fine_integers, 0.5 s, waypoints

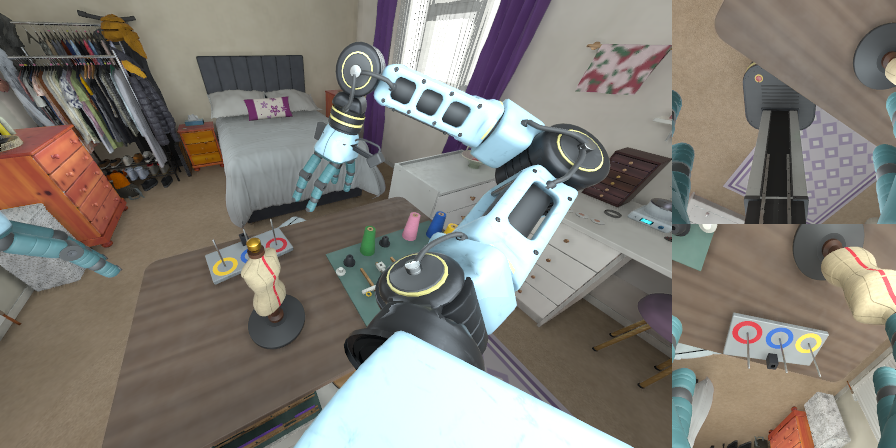R 331 -412 375, 25 13 -96, 8 98 15, 112, tips 19 -66 131, 19 66 131, -19 66 131, -19 -66 131. L 452 -15 405, 0 0 -100, 0 -100 0, 112, tips 19 66 131, 19 -66 131, -19 -66 131, -19 66 131. Base. Head -60 40. Camera 106 -65 623, 38 -67 -64, -87 -50 1
33103,-41201,37483,1449,28890,2093,11170,1857,-6588,13114,1857,6571,13121,-1857,6571,13121,-1857,-6573,13120,45178,-1458,40478,31392,-1,-19,11170,1856,6610,13104,1857,-6608,13104,-1857,-6609,13104,-1857,6613,13102,0,0,0,-10488,6903

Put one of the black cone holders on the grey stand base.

32724,-44117,32725,-3468,29916,64,9009,1857,-5258,13144,1857,5371,13121,-1857,5371,13121,-1857,-5373,13120,45202,-1510,40472,31400,-3,-5,11170,1856,6610,13104,1857,-6608,13104,-1857,-6609,13104,-1857,6613,13102,-2,87,11,-10503,6895
